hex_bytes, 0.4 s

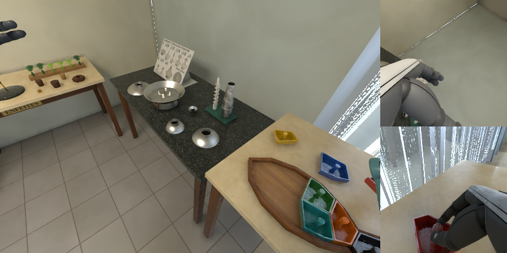R 655 501 256, 40 79 48, 77 0 -64, 5, tips 15 31 124, 16 58 125, 7 44 64. L -327 80 314, 92 -17 36, 35 -9 -93, 96, tips 15 12 123, 21 -106 124, 4 -106 125. Base. Camera 609, 0 69 73, 100 0 0

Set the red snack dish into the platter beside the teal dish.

5CF5025A0915809697FFF80080080080080080080180E7FD800800800800800800000800800800800800800800800800800800800
